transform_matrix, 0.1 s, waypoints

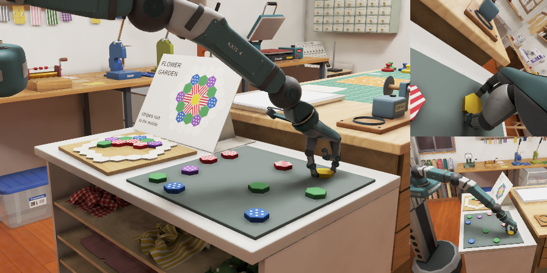R 820 -68 25, 4 -5 -100, 100 -5 4, 24, tips 15 19 124, 15 73 125, 6 44 68. Base. Camera 137 -961 399, 36 90 -25, 92 -38 -1
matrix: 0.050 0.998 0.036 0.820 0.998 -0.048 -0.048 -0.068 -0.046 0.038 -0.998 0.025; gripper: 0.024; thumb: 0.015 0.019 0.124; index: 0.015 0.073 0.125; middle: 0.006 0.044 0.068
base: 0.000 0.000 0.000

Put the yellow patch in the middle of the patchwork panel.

matrix: 0.048 0.999 0.027 0.820 0.998 -0.046 -0.044 -0.068 -0.042 0.029 -0.999 0.030; gripper: 0.010; thumb: 0.016 0.026 0.123; index: 0.016 0.067 0.124; middle: 0.006 0.044 0.067
